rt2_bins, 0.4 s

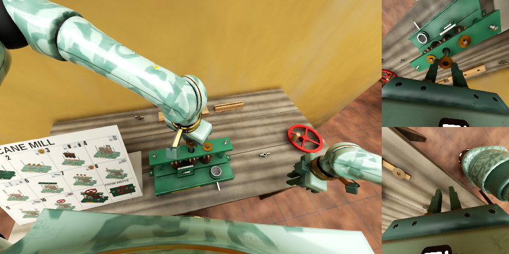R 301 -358 58, 4 13 -99, -93 36 1, 19. L 353 16 222, 16 -8 -98, 49 87 0, 32. Base. Camera 125 4 621, 57 4 -82, 6 -100 0

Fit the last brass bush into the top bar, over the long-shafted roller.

0 128 128 128 128 128 128 212 128 128 120 128 128 128 204 128 128 128
